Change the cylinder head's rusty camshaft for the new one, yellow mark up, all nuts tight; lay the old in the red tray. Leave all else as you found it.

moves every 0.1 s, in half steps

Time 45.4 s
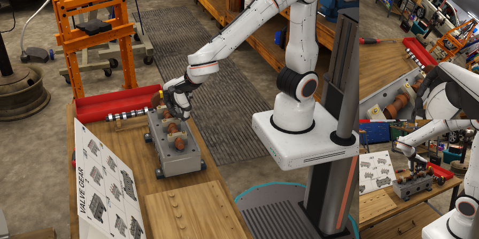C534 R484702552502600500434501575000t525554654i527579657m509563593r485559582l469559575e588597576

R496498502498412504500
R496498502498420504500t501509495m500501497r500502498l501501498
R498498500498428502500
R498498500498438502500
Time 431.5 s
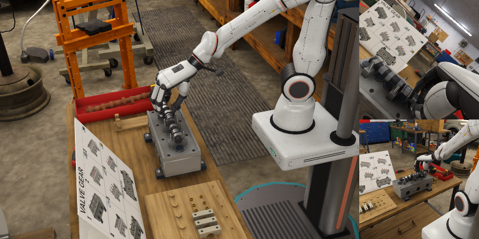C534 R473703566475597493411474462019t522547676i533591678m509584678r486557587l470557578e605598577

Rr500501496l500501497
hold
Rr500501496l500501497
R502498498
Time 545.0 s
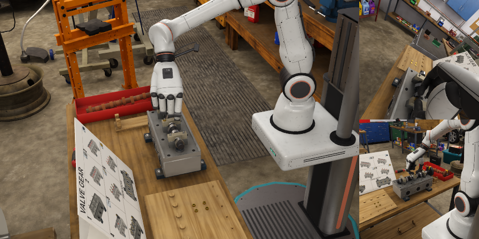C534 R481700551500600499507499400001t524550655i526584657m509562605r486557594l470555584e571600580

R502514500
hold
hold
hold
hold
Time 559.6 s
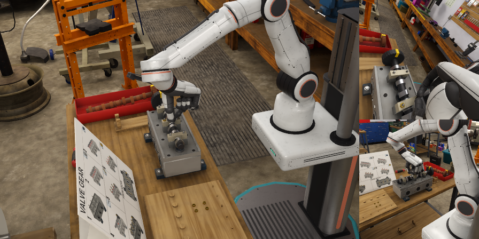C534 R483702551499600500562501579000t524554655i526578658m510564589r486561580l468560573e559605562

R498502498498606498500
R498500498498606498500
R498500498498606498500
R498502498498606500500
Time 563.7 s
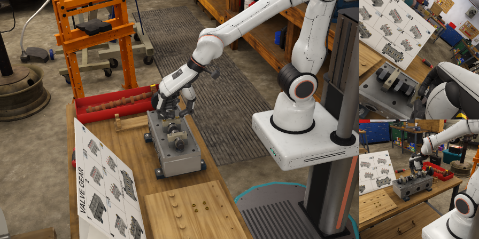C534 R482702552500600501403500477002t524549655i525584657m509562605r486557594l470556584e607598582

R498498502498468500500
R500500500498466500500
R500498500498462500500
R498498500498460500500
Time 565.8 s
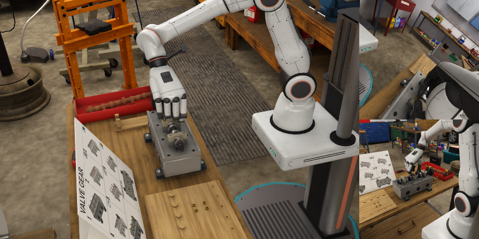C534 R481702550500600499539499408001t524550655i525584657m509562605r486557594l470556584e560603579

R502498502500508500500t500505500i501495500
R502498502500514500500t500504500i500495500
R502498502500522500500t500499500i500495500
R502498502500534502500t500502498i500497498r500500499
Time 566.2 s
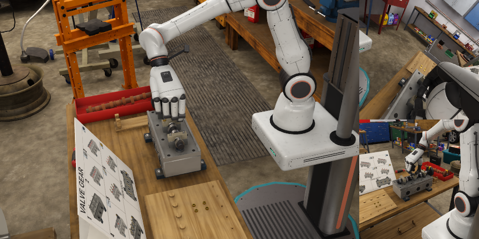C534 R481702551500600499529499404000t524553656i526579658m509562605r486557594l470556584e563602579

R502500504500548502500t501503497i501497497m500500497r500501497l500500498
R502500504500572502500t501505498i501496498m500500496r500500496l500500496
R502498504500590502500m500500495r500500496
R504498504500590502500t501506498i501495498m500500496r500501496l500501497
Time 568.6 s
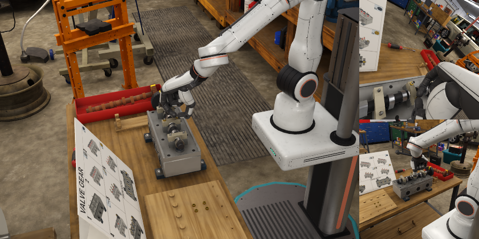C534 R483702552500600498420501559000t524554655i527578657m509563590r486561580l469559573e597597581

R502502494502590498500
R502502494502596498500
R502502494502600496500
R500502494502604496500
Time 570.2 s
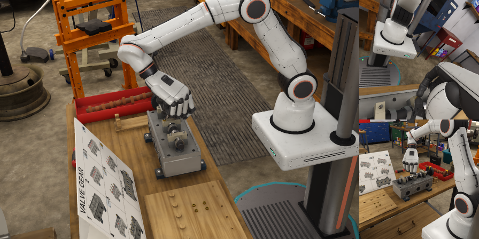C534 R482702550500600500590500457000t524554655i527578657m509563590r486561580l469559573e548609573

hold
R502498500500500500500
hold
hold
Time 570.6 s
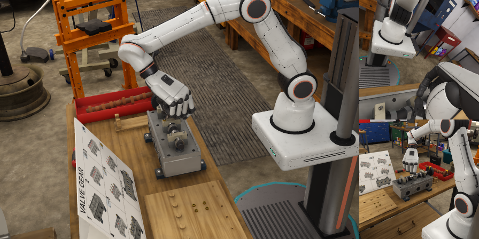C534 R482702550500600500590500456000t525554655i527578657m509563590r486561580l469559573e548609573

hold
R502498502500498500500t502510495m500501499r500500499l500500499
R502500502498490500500t501505498i500495497
R504500504498476500500t500499500i500501500m500499500r500500501l500500501
R504500502498444500500m500499501r500500501l500500501
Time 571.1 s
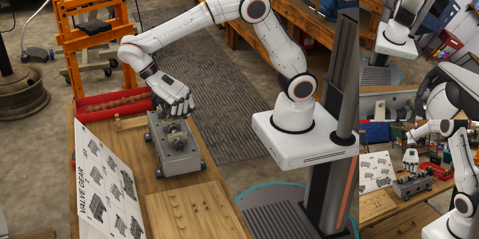C534 R482702550500600499593500464000t524554655i527578657m509564589r486561580l468559573e547610572

R504500502500414500500t500498500i500502500
R504498500502400500500t500497500i500503500
R506498500502396500500t500496500i500504500
R506500500502394500500i500504500m500500502r500499501l501499501
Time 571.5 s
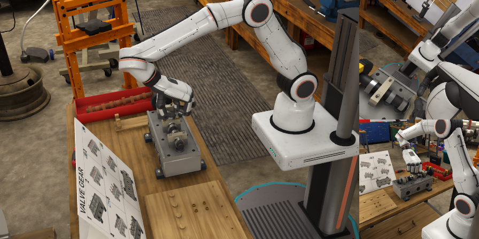C534 R483702550500600498594501534000t524551655i527582657m509563590r486561581l468559573e549610565

R504500502504394500500i499503500m500499508r500500504l500500504
R504498502504396500500i499501500m500499508r500497508l502498506
R504498502502398500500m499500509r500499506l501499504
R504498504502396502500i499499500m499500508r500500505l502497505
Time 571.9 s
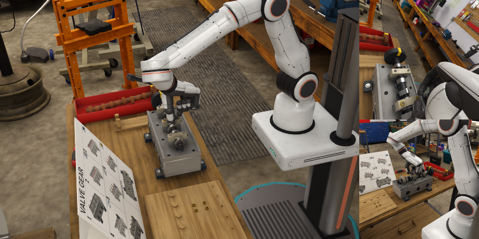C534 R484702550501600498542501591003t524549655i526584657m509562599r486559588l469557579e561604563

R502496504502396502500r500500503l501498504
R502496504502396502500m500500503r500500503l501498504
R502496504500398502500i500500499m500500502r500499502l500500503
R502496504500404502500r500499502
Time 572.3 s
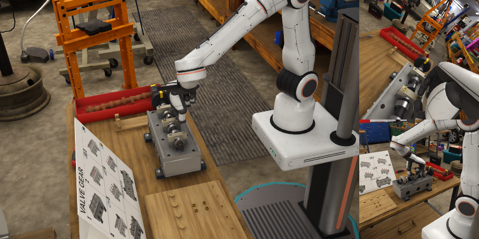C534 R484702551502600500474501597002t524549655i525584657m509562604r486559591l470555583e580598571

R500496504500406502500
R498496504498412502500r500499502
R498494504498416502500
R498494502498426504500l501500500
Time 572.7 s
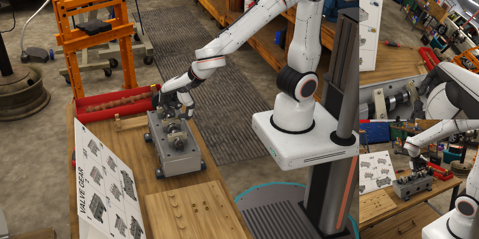C534 R483702552502600501414502551002t524549655i526584656m509562605r486557593l469556584e598597581

R500496502496434504500
R500498502496442502500
R498498502498450502500
R498496502498458504500
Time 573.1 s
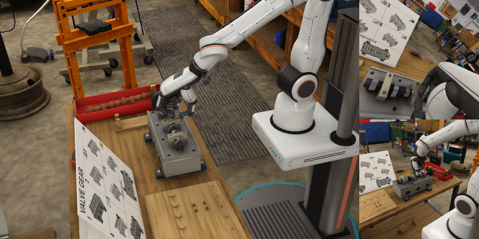C534 R483702552502600501400502508002t524549655i526584656m509562605r486557594l470556584e606598583

R500496502498462502500
R500498502498464502500
R498500500498466502500
R500500500498466500500
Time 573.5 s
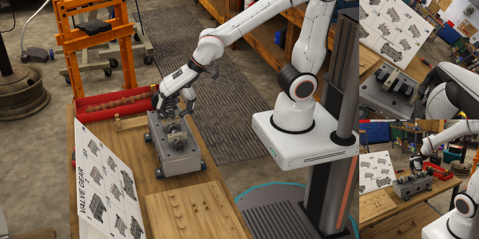C534 R482702552500600501402500480002t524549655i526584656m509562605r486557594l470556584e607598582

R498498500498466500500
R498498500498466500500
R500498500498464500500
R498498500496460500500
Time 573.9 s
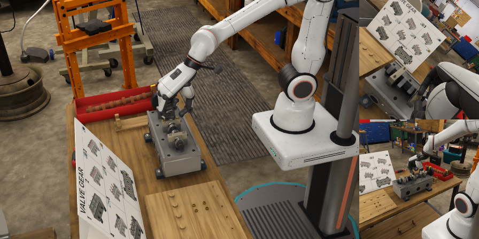C534 R482702552500600501409501458002t524549655i526584656m509562605r486557594l470556584e604597580

R498498500496456500500
R498498500498450500500
R500500500498444498500
R498500500498434498500
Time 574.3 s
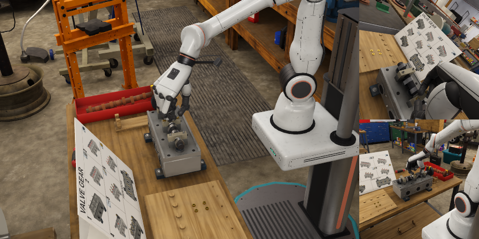C534 R482702551499600501435500424002t524549655i526584656m509562605r486557594l470556584e595597579

R498500500498426498500
R500500500498418498500
R500502498498408498500
R500502498500402496500
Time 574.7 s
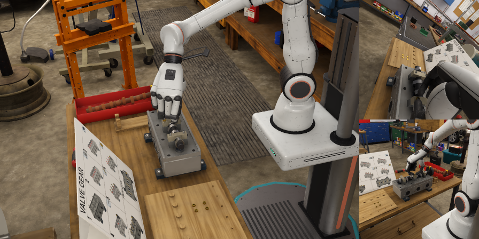C534 R482702551497600500491500400002t524549655i526584656m509562605r486557594l470556584e576598580

R500502498500402496500
R500502498500434494500
R502502500500474494500
R502500500
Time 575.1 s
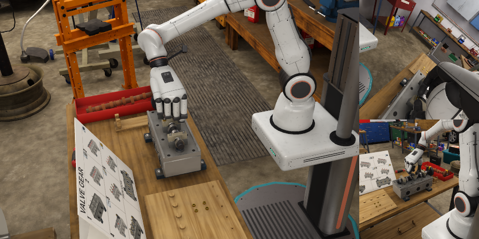C534 R481702551499600499539500408002t524549655i526584656m509562605r486557594l470556584e561603579

hold
R502498500
hold
hold
R504498500
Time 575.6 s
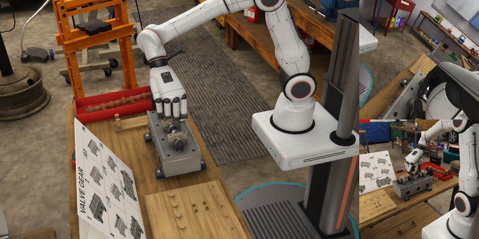C534 R482702550500600499539499408002t524549655i526584656m509562605r486557594l470556584e561603579

hold
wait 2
R502498502500502500500t500505499i500496500
R502498502500506500500i500495500
R502498502500512500500
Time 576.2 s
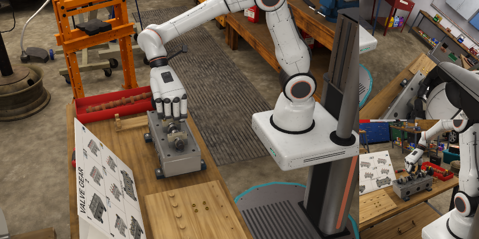C534 R482702550500600499537499407000t524552655i526582657m509562605r486557594l470556584e561603579

R502498502500518500500t500499500i501495500
R500498502500530502500i500495500
R500498502500546502500i500495500
R502498504500570502500t500501500i500499499
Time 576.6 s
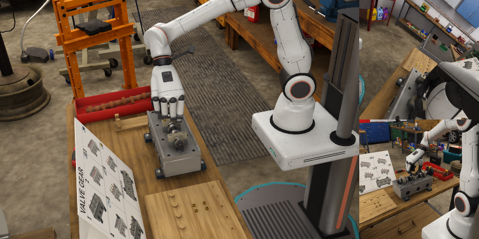C534 R482702551500600500514500401000t524552654i526578657m509562605r486557594l470556584e567601580

R502498506500588502500t501504499i501497498m500500498r500500498l500500498
R502498506500592502500m500500496r500500496l500500497
R502498504500586504500i501496498r500500496l500500496
R504498504502576504500t500504498i500495497m500500496r500501496l501501497
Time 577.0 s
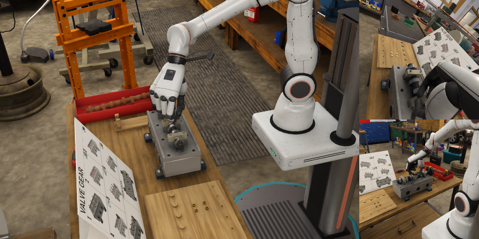C534 R482702551501600500451500413000t524552655i527578657m509562602r486557590l470556582e587597579

R504498504502566504500t500505498i500494497m500500496r500501497l501501497
R504498502502558504500i501493497m500500496r500501497l500501497
R504498502502552504500t501506497m500500496r499501497l500501497
R504498502500546502500i502492496m500501496r499501497
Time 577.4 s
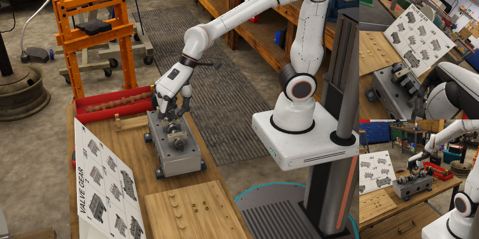C534 R482702551501600500417501444000t524553655i526578657m509562597r486558586l470557578e600597579

R504498502500540502500t501507497r499501497l500501498
R504498502502536502500i501491495m500501497r500501497
R504500502502534502500t501508496i501490494l501501498
R504500502502534502500t501508496m500500498r500501498
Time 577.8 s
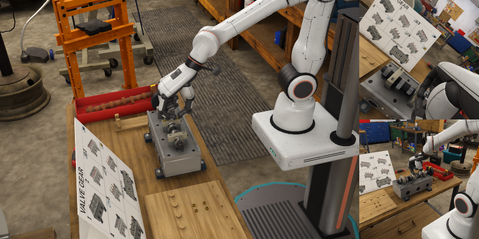C534 R482702552501600499404500470000t524553655i526579657m509563593r486559583l469558576e606598581

R504498502502534500500
R504498502502534500500t501509495i502488493m500500497r500501497l500500498
R502498502502534500500
R504498502502536500500
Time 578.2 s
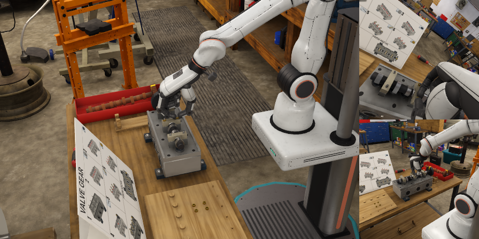C534 R482702552501600499400501497000t525554654i526579657m509563590r486560581l469559573e607598582

R504498502502540500500
R504498500502546500500
R504498500502554500500
R504498500502562500500
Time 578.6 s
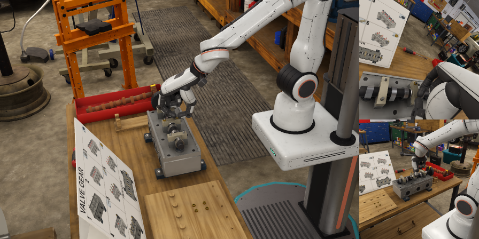C534 R483702552501600499405501532000t525554654i526579657m509563590r486560580l469559573e603598583

R506500498502574500500m500501499r499501499l500501499
R506500498502584500500
R506500496502590498500
R506502496502594498500
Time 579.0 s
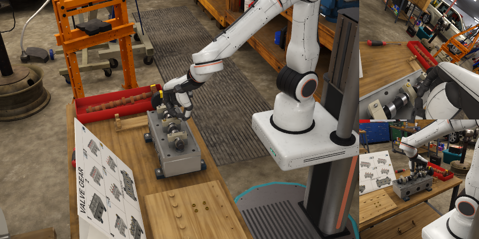C534 R483702552500600499434500575000t525554654i526579657m509564589r485561579l468560572e589597577

R504502496502598498500
R504502496500604498500
R502502496500606496500
R500502496500608496500
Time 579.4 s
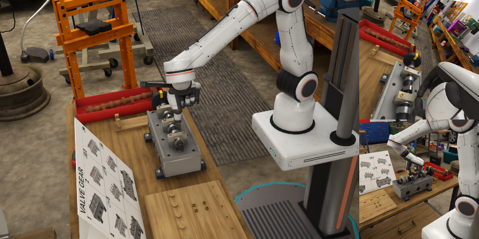C534 R484702551499600499515501599000t525554654i526578657m509564589r485561579l468560572e569601565

R500502496500608498500
R500500496500606498500
R498500498498606498500
R498500498498606500500
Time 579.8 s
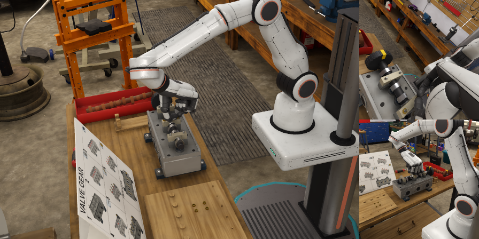C534 R483702550500600500583500556000t525554654i526578657m509564589r485561579l468560572e551609563

R498500500498606500500
R498500500496606500500
R498500502496604500500
R498500502498592500500
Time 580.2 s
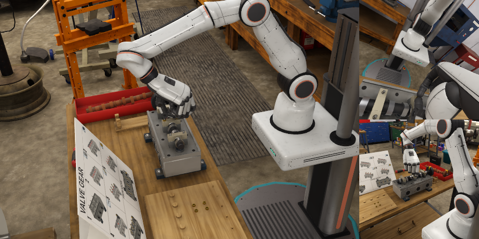C534 R483702550500600500598500480000t525553654i526578657m509564589r485561579l468560572e546610570

R500500502498556500500
R502500502496518502500
hold
Rt499509496
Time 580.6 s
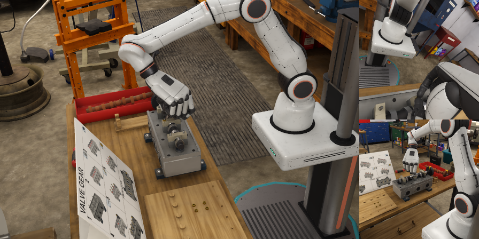C534 R482702550500600500590500456000t525553654i526578657m509564589r485561579l468560572e548609573

R502500502t500506498i502492496
R502500502500490500500t500502499i501498499
R502500502500474500500t500499500i500501500
R504498502500440500500t500498500i499502500
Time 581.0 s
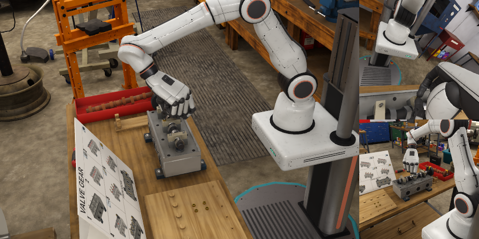C534 R482702550500600499594500465000t525553654i527578657m509564589r485561579l468560572e547610572

R504496502500410500500t500497500i499503500
R504496500502398500500t500497500i499503500
R504498500502396500500i499504500m500498507r500498506l501497504
R506500500502394500500i500503500m500499508r500498505l500498504
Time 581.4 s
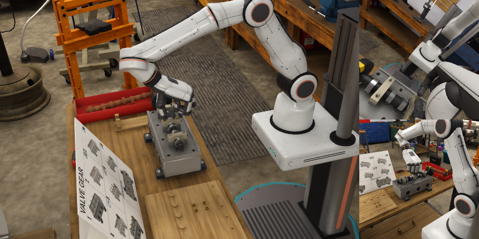C534 R483702550500600498593501536001t525550654i526582657m509563590r485560580l468559573e549610565

R504498502504394500500m500499508r500497510l501497508
R504498502504394500500m500500505l501499504
R504498502504396500500r500500505l502497505
R504498504502398502500m500500503r500500503l501499504
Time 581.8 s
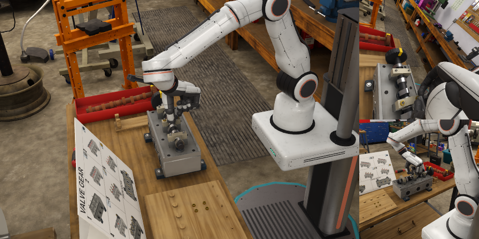C534 R484702551501600499539501592002t525549654i526584657m509562599r486557590l469556580e562604563

R502496504502398502500m500500503r500500503
R502496504502398502500m500500503r500500503
R502496504500398502500m499500503r500500502l501501502
R500496504500402502500m499500503
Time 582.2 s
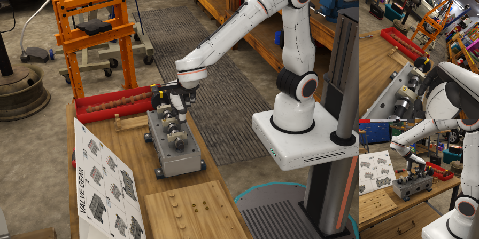C534 R484702551502600500464501593002t525549654i526584657m509562602r486558593l470555584e581598572

R500494504498406502500m500500503
R498496502498410502500
R498494504498416504500
R498494504498426504500
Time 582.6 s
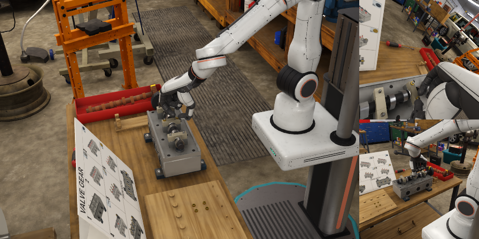C534 R483702552502600500413501549002t525549654i526584657m509562605r486557594l470556585e598597581

R500496502498436502500
R498498502498444502500
R498498502498452504500
R500496502498458504500
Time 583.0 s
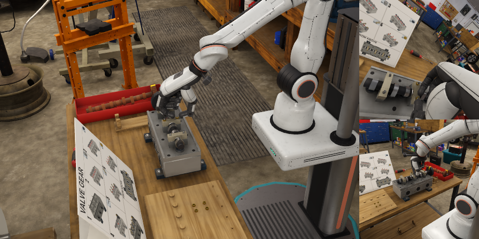C534 R483702552501600501400501507002t525549654i526584657m509562605r486557594l470556585e606598583

R500498500498462502500
R498498500498464500500
R498498502498466500500
R500498502496466500500
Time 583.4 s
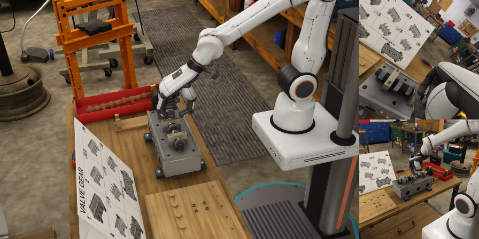C534 R482702552501600501402501479002t525549654i526584657m509562605r486557594l470556585e607598581

R500498500496466500500
R498498500498466502500
R498498500498464500500
R498498500498460500500
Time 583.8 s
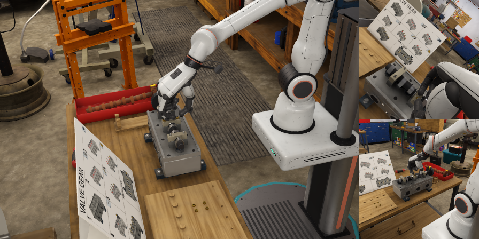C534 R482702552500600501411500454002t525549654i526584657m509562605r486557594l470556585e604597580

R498498500498454500500
R498498500498448500500
R498500500498444498500
R498500500498434498500
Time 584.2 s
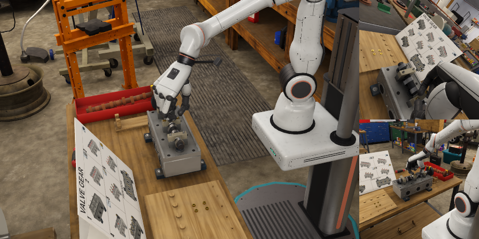C534 R482701551499600501436500423002t525549654i526584657m509562605r486557594l470556585e594597579

R500500500498426498500
R500500500498416498500
R500502498498408496500
R500504498500402496500
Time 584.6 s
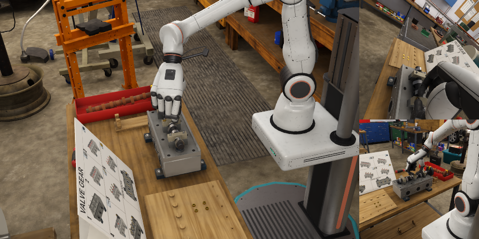C534 R482701551498600500493500400002t525549654i526584657m509562605r486557594l470556585e575599580

R500504498500404496500
R500502498500438494500
R502500500500478494500
R502498500500496496500
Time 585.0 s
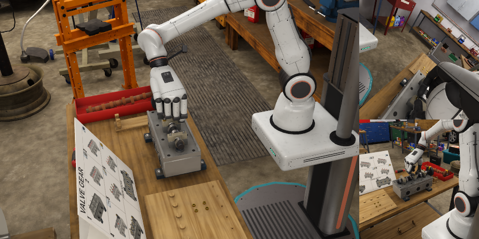C534 R482702551499600499539500408002t525549654i526584657m509562605r486557594l470556585e561603579

R502498500
Rt500502501i500497500
R502500502500502500500t500505501i500494500
R502498502500506500500
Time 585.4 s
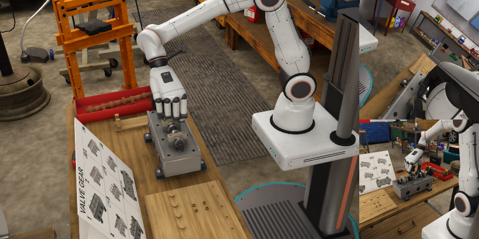C534 R482702550500600499539499408000t525551655i526582657m509562605r486557594l470556585e561603579

R502498502500512500500t500504500i501494500
R502498500500518500500t500499499i501494499
R502498502500530500500t500503498i501496498m500500499r500500499l500500499
R502500504500544500500m500500497r500500496l500500497
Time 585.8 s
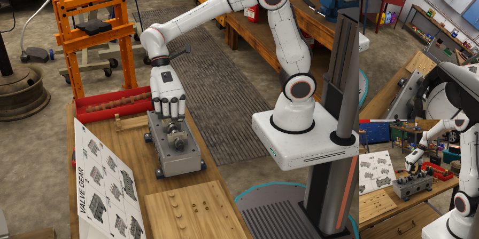C534 R482702550500600499525499403000t524552655i526577657m509562605r486557594l470556585e564602580

R502500506500566502500t501506498i501497498m500500496l500500496
R502498506502588502500i500495498m500500495r500500496
R504498504500592502500t501506498m500500496r500501496l501501497
R504498504500586504500t502506497i501494497m500500496r500501496l501501497
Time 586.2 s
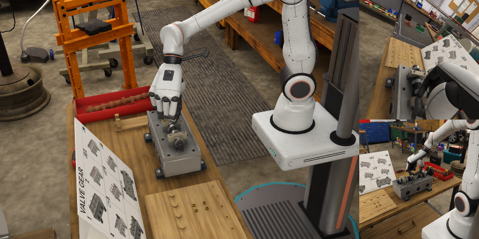C534 R481702551502600500466500406000t524553655i526578657m509562599r486557589l470556580e581598579

R504498504500576504500t502507496i501493496m500500496l501501497
R504498502502568504500t502508496m500500496r500501497l500501497
R504498502502560504500
R504498502502552504500t502509496i502492495m500501497r500501497l500501498
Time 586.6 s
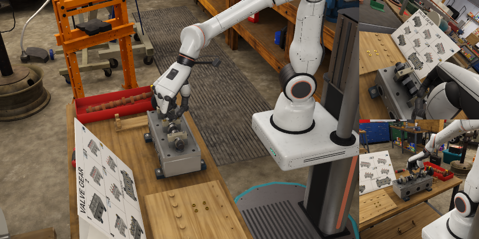C534 R482702552501600500423501436000t524553655i526578657m510562595r486559585l469558577e598597579

R504498502502544502500
R504498502502540502500t502510495i502490494m500501497r500501497l500501498
R504498500500538502500
R504498500500536502500t502511495i502489494m500500498r499501497l500501498
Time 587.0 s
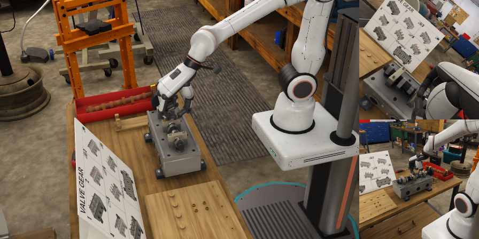C534 R482702552501600499407500464000t524554655i526578657m510563592r486559582l469559574e605598580

R504498500502534502500
R504498500502532502500m500501498r499502498l500500498
R502498500502534500500
R502498500502534500500
